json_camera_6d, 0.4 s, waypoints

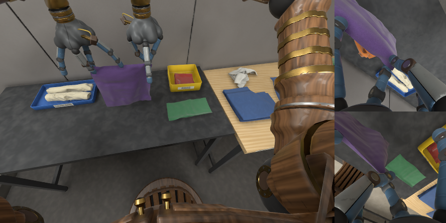R -84 -219 584, 0 59 81, 99 -10 7, 0, tips 0 3 175, 115 0 177, -16 -7 175, -115 0 177. L -318 -185 553, 1 58 81, 21 79 -57, 0, tips 0 9 182, 116 0 177, -2 -8 183, -116 0 177. Base. Head -10 54. Camera 649, 0 -58 -81
{"right": {"position": [-0.084, -0.219, 0.584], "rotation": [-0.121, -0.803, 0.584, 0.993, -0.097, 0.072], "gripper": 0.000, "thumb": [0.000, 0.003, 0.175], "index": [0.115, 0.000, 0.177], "middle": [-0.016, -0.007, 0.175], "ring": [-0.115, 0.000, 0.177]}, "left": {"position": [-0.318, -0.185, 0.553], "rotation": [0.977, -0.178, 0.114, 0.211, 0.794, -0.571], "gripper": 0.000, "thumb": [0.000, 0.009, 0.182], "index": [0.116, 0.000, 0.177], "middle": [-0.002, -0.008, 0.183], "ring": [-0.116, 0.000, 0.177]}, "base": [0.000, 0.000, 0.000], "head": [-0.172, 0.942]}

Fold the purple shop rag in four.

{"right": {"position": [-0.084, -0.219, 0.584], "rotation": [-0.120, -0.803, 0.584, 0.993, -0.096, 0.072], "gripper": 0.000, "thumb": [0.000, 0.009, 0.171], "index": [0.115, 0.000, 0.177], "middle": [0.000, -0.019, 0.168], "ring": [-0.116, 0.000, 0.177]}, "left": {"position": [-0.319, -0.185, 0.552], "rotation": [0.978, -0.174, 0.119, 0.211, 0.794, -0.570], "gripper": 0.000, "thumb": [0.000, -0.009, 0.172], "index": [0.116, 0.000, 0.176], "middle": [0.000, 0.017, 0.170], "ring": [-0.116, 0.000, 0.177]}, "base": [0.000, 0.000, 0.000], "head": [-0.172, 0.942]}
